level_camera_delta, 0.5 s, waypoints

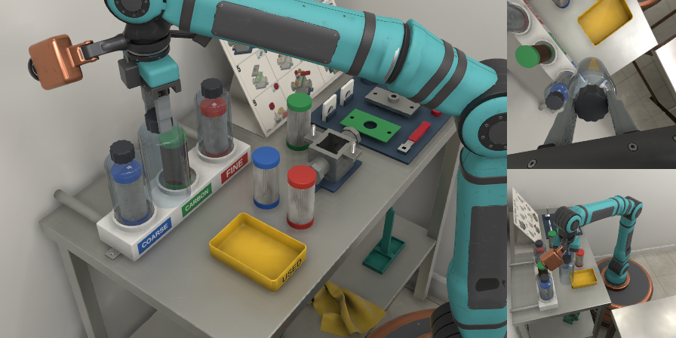R -166 624 844, 0 100 0, 50 0 -87, 40. Camera 1815, -1 66 75, 100 2 0

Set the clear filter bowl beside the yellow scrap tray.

R495631487499561501490
